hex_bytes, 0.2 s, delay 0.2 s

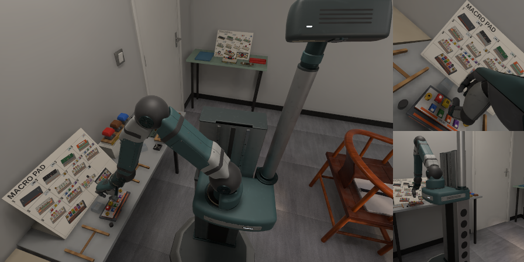R -409 863 514, -7 100 -5, -96 -6 26, 7, tips 18 31 106, 18 63 108, 7 43 74. Base. Camera 1691, 0 65 76, 100 -1 0

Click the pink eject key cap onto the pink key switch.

800800800800800800EA58008008008008008008008008007D4800800
